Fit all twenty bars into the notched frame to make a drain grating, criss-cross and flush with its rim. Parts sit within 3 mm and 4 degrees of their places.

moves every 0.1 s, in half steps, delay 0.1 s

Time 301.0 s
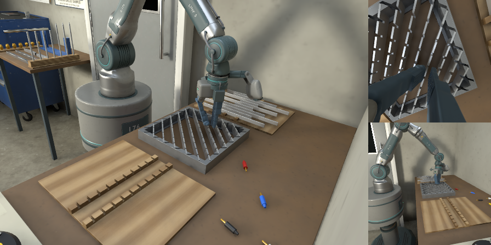C528 R534602436500600505598499517011e476478479

R529476553525474505500
R529480555523474507500
R527482555523472509500
R527484555523472509500
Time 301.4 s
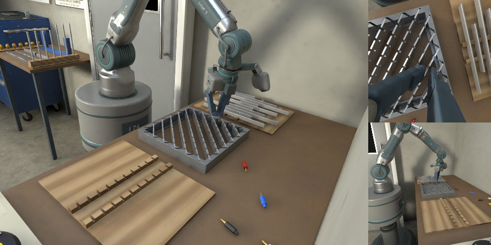C528 R539598446494598518594499534011e480480479

R527488553524474511500
R527490555522474512500
R525490553522474513500
R525490553522474513500
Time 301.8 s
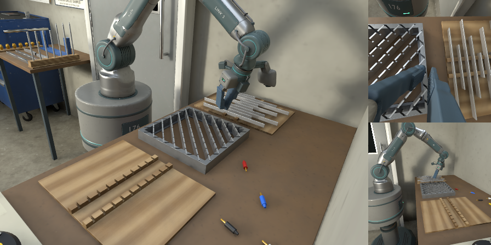C528 R546596457481593532585500552011e488486478

R524494551520474516500
R524498551518474516500
R524502549518474516500
R520506546516476514500
